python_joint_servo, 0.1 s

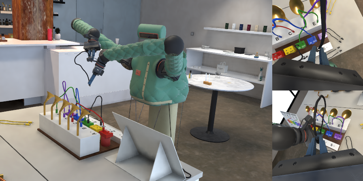R joints 136 47 -110 129 -82 45 -126, 619 -33 481, 45 52 -73, 59 -78 -21, 12. L joints 123 39 -112 126 -94 59 -127, 664 31 329, 40 -24 -88, -59 -81 -5, 13. Torso joints 612. Base. Camera 1754 1642 780, -66 -71 -25, -74 67 6
right.servo_j([2.366, 0.820, -1.922, 2.259, -1.438, 0.793, -2.195])
right.gripper.move(0.012)
left.servo_j([2.148, 0.673, -1.963, 2.203, -1.648, 1.021, -2.215])
left.gripper.move(0.013)
torso.move(0.612)
base.move(0.000, 0.000, 0.000)

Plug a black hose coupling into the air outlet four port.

right.servo_j([2.378, 0.762, -2.011, 2.316, -1.747, 0.821, -1.862])
right.gripper.move(0.000)
left.servo_j([2.153, 0.677, -2.007, 2.193, -1.695, 1.030, -2.319])
left.gripper.move(0.000)
torso.move(0.611)
